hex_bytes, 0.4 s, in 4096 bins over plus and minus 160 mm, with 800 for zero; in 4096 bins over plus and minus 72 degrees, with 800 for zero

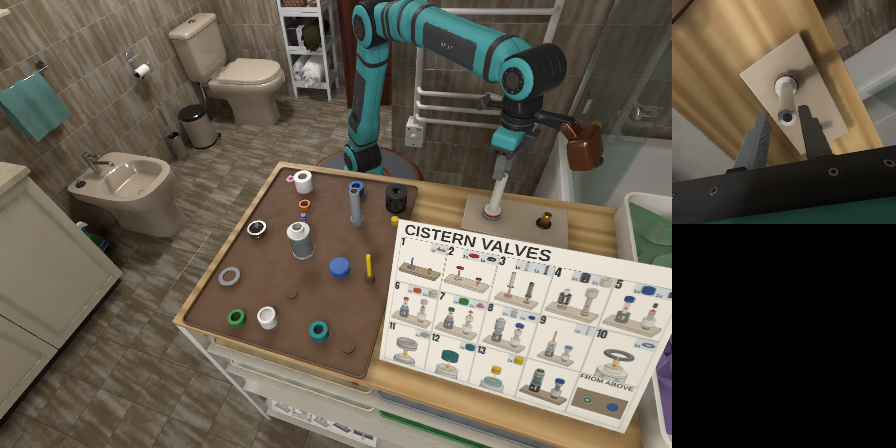R 314 565 631, 0 100 0, 65 0 76, 32. Base. Camera 737, -8 74 66, 99 11 0

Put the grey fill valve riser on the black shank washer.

B695A573D8027FE6269E0800800800
